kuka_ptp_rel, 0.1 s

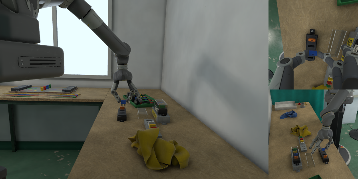R joints -27 64 -43 88 36 56 13, 676 -34 107, 2 -4 -100, 46 -89 5, 24, tips 0 -25 176, 30 99 175, 0 22 177, -30 99 175. Torso joints 886. Base. Camera -237 -450 338, 92 35 -17, 36 -93 3

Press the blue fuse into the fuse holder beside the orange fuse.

PTP_REL {A1 0.11, A2 0.83, A3 0.35, A4 -0.42, A5 0.66, A6 -0.49, A7 0.14}
GRIP(9.2)
